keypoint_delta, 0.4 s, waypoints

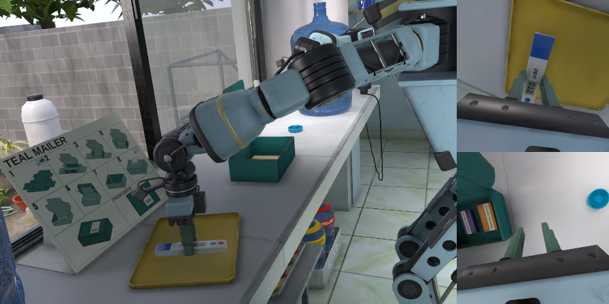R 187 363 1563, -32 94 11, 34 1 94, 34. L -134 463 814, 0 100 -1, 7 1 100, 29. Base. Camera 524, -4 31 95, 99 11 0

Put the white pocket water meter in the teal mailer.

R500499500 L530470560511500493489500507 B500500500
